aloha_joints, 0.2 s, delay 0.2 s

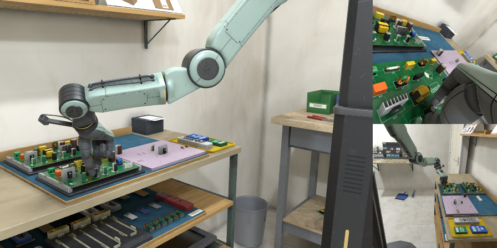R joints -42 32 50 -36 -100 115, 571 263 61, 1 -5 -100, 28 -96 5, 6, tips 19 38 148, 21 71 150, 8 55 76, -13 51 68. Torso joints 825. Base. Camera -158 1022 418, 47 -86 -21, -87 -49 1
[-0.727, 0.561, 0.879, -0.628, -1.743, 2.000, 0.05, 0.019, 0.038, 0.148, 0.021, 0.071, 0.150, 0.008, 0.055, 0.076, -0.013, 0.051, 0.068, 0.825, 0.000, 0.000, 0.000]

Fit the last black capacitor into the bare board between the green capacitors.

[-0.728, 0.543, 0.966, -0.637, -1.799, 1.959, 0.10, 0.019, 0.035, 0.148, 0.020, 0.076, 0.150, 0.008, 0.054, 0.078, -0.013, 0.050, 0.070, 0.825, 0.000, 0.000, 0.000]
